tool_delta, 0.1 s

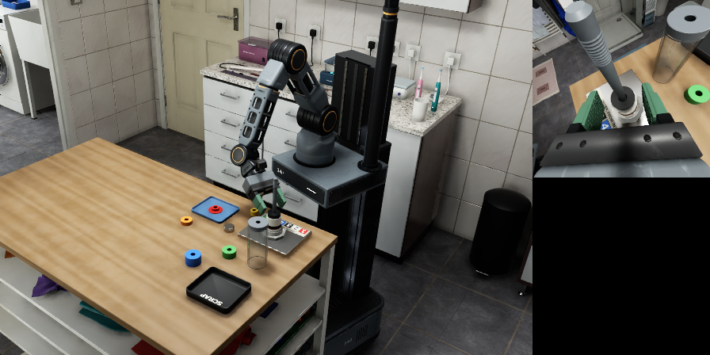R 41 887 1408, 47 50 -73, -84 0 -54, 60. Base. Camera 1001, 1 49 87, 100 -3 0

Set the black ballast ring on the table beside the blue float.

R503501511500500500471 B500500500
